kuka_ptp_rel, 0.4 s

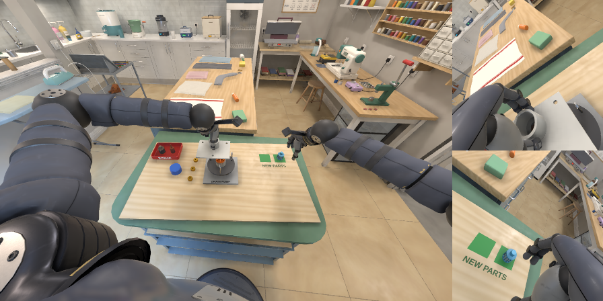R joints 81 25 -89 79 -124 58 -132, 667 -68 163, 0 0 -100, 97 26 0, 59, tips 14 9 124, 24 84 126, 6 83 125, -10 40 66, -21 39 59. L joints 99 56 -106 118 53 -78 90, 536 252 215, 0 0 -100, -93 -36 0, 37, tips 15 -22 124, 24 -73 125, 6 -74 125, -10 -43 56, -22 -42 51. Torso joints 793. Base. Head 22 46. Camera 125 30 646, 65 26 -72, 38 -93 0

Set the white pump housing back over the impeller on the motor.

R: PTP_REL {A1 -0.05, A2 0.00, A3 -0.02, A4 0.01, A5 -0.07, A6 -0.04, A7 0.05}
R: GRIP(58.9)
L: PTP_REL {A1 -2.51, A2 -4.50, A3 -1.32, A4 -3.99, A5 -1.92, A6 2.03, A7 2.62}
L: GRIP(21.3)
